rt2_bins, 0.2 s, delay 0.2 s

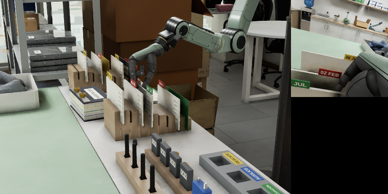R 536 524 162, 3 39 -92, 96 23 13, 0, tips 17 42 147, 22 70 150, 8 54 77, -13 50 70. Base. Camera 286 1945 583, 15 -94 -31, -99 -16 -1

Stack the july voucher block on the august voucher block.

0 128 128 122 128 128 128 247 128 128 128 128 128 128 127 128 131 128 128 130 128 128 128
